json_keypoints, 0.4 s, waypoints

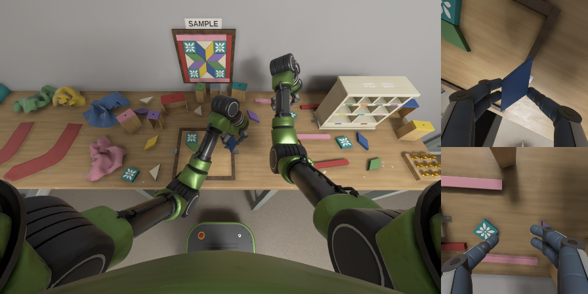R 682 -303 130, 0 0 -100, -15 99 0, 51, tips 0 -35 145, 12 34 147, -12 34 147. L 500 -56 87, -13 12 -98, 32 -94 -15, 37, tips 0 27 145, 12 -27 146, -12 -27 146. Base. Head 0 60. Camera 102 -1 747, 50 0 -87, 0 -100 0
{"right": {"points": [682.5, -302.1, 250.4, 687.9, -338.0, 130.5, 677.1, -267.3, 130.2], "thumb": [0.0, -34.5, 145.0], "index": [11.5, 34.0, 146.6], "middle": [-11.5, 34.1, 146.6]}, "left": {"points": [515.5, -70.6, 204.7, 509.0, -83.1, 82.2, 490.9, -29.6, 91.0], "thumb": [0.0, 27.3, 145.1], "index": [11.5, -26.9, 146.4], "middle": [-11.5, -26.9, 146.4]}, "base": [0.0, 0.0, 0.000], "head": [0.000, 1.046]}

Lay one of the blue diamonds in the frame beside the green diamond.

{"right": {"points": [740.5, -265.2, 224.4, 749.3, -300.9, 104.7, 733.6, -230.7, 104.2], "thumb": [0.0, -34.8, 145.1], "index": [11.5, 34.0, 147.4], "middle": [-11.5, 34.1, 147.4]}, "left": {"points": [578.2, -15.9, 216.3, 570.1, -9.0, 94.9, 541.5, 20.4, 105.9], "thumb": [0.0, 18.7, 143.0], "index": [11.5, -20.0, 144.9], "middle": [-11.5, -20.0, 144.9]}, "base": [0.0, 0.0, 0.001], "head": [0.003, 1.046]}
